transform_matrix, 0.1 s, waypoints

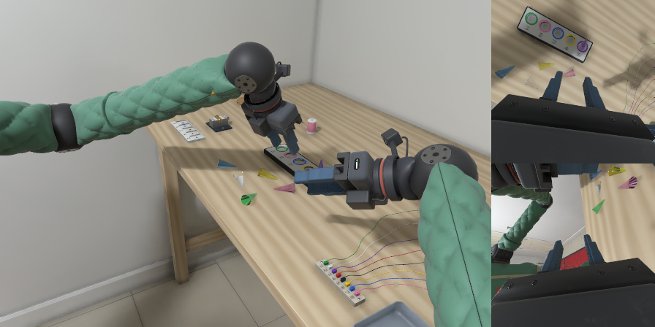R 790 4 136, -39 85 -36, 69 1 -72, 41. L 863 154 130, 48 7 -87, 14 -99 0, 40. Camera 390 -386 482, 49 72 -49, 82 -57 0
right matrix: 0.608 0.690 -0.394 0.790 0.533 0.014 0.846 0.004 0.589 -0.724 -0.359 0.136; gripper: 0.041
left matrix: 0.864 0.140 0.483 0.863 0.123 -0.990 0.068 0.154 0.488 0.000 -0.873 0.130; gripper: 0.040

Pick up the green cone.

right matrix: 0.607 0.690 -0.394 0.791 0.533 0.014 0.846 0.004 0.589 -0.724 -0.359 0.137
left matrix: 0.863 0.196 0.465 0.830 0.174 -0.981 0.091 0.156 0.474 0.002 -0.880 0.126
